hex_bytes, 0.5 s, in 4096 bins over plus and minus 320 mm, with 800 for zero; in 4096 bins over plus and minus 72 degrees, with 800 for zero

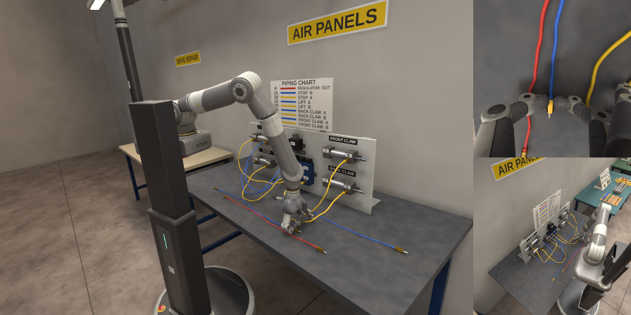R 192 692 995, 0 100 0, 68 0 73, 5, tips 0 -17 159, 30 115 165, 0 11 161, -30 116 164. Base. Camera 701, -3 31 95, 100 10 0

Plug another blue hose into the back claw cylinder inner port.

8017FE8017FA7FF7F1FFF8008008008007C38288008008008007C1829800800800
